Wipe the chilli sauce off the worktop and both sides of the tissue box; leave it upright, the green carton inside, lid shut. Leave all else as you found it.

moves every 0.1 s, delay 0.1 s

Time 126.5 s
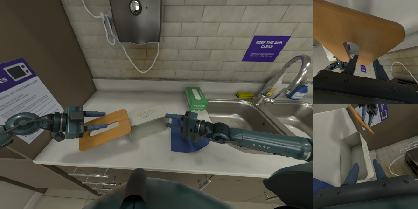C540 R510592330410509542497401515041e623566273 L441588327569552551459470586046e366548235 E491540

R494510497516495503500e493512505 L473502500484491501500
R496507497510497502500e495508503 L473502500485490501500
L474502499485490501500
L476501499486490501500
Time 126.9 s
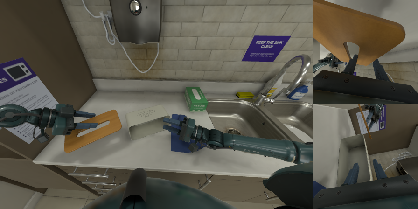C540 R509595329408500539500400499041e621570274 L428589326560566546445492583046e366546233 E491540

L478501500488490501500
L479506504492491501500
L479510508496492500500
L478514512498493500500
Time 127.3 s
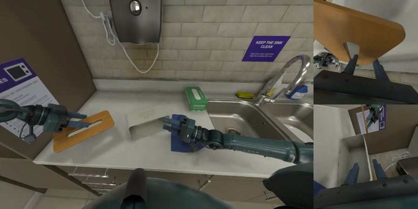C540 R509595329408500539500400500041e621570274 L419591328554570546436500577046e366545232 E491540

L477515515499493500500
L478516516500493500500
L480515514501493500500
L487509508500495500500
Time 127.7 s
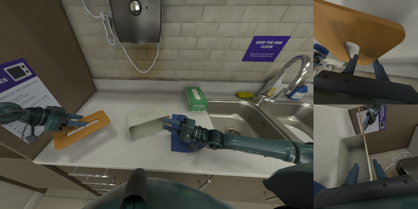C540 R509595329408500539500400500041e621569274 L409599335549571551428500569046e366547234 E491540

L495503503500498500500
hold
hold
hold
hold
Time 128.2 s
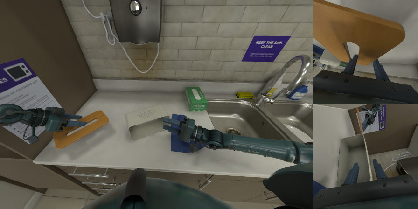C540 R509595329408500539500400500041e621569274 L409599335548571552427500568046e366547235 E491540

hold
L501499499
L501498499
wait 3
R487498503500500500494
